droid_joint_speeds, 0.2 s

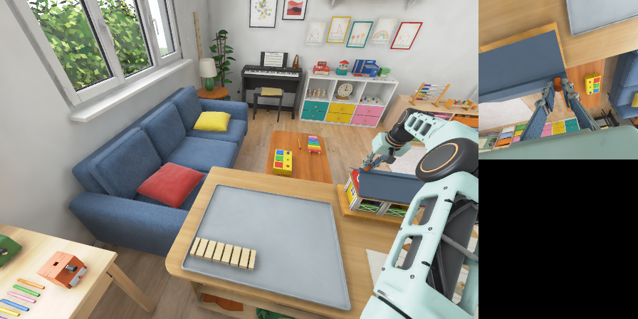R joints 32 60 22 48 -14 55 -17, 743 -259 265, 34 0 -94, 0 100 0, 19. Torso joints 443. Base. Camera 2 155 810, 76 17 -63, 22 -98 0

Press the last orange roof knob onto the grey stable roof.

[0.00, 0.04, 0.00, -0.03, 0.00, -0.01, -0.01, 0.92, -0.001, 0.000, 0.000, 0.00]
